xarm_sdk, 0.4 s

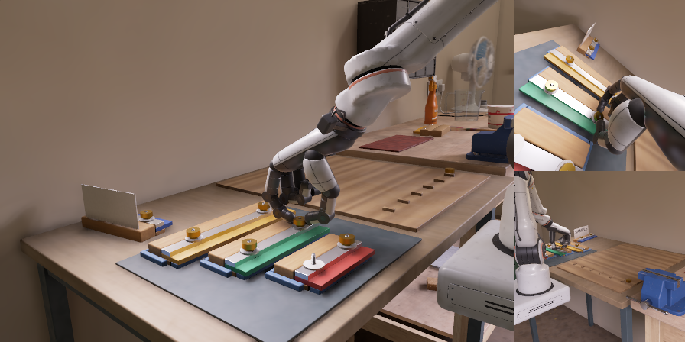R 412 271 34, 0 -1 -100, 100 0 0, 5, tips 17 48 154, 29 85 157, 9 63 99, -14 58 88, -31 57 80. Camera -38 858 317, 67 -71 -24, -73 -68 -4
arm.set_servo_cartesian([411.6, 270.7, 34.2, -179.9, 0.5, 90.2])
arm.set_gripper_position(30)
arm.move_thumb(17.4, 47.8, 154.1)
arm.move_index(29.3, 84.7, 156.6)
arm.move_middle(9.1, 63.1, 98.8)
arm.move_ring(-13.8, 58.2, 88.2)
arm.move_little(-30.8, 57.1, 79.6)

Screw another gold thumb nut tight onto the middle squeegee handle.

arm.set_servo_cartesian([411.3, 270.4, 33.7, -179.9, 0.5, 89.9])
arm.set_gripper_position(0)
arm.move_thumb(26.2, 46.8, 153.2)
arm.move_index(25.2, 84.6, 155.6)
arm.move_middle(9.1, 63.1, 98.0)
arm.move_ring(-13.8, 58.3, 88.3)
arm.move_little(-30.5, 57.0, 79.6)
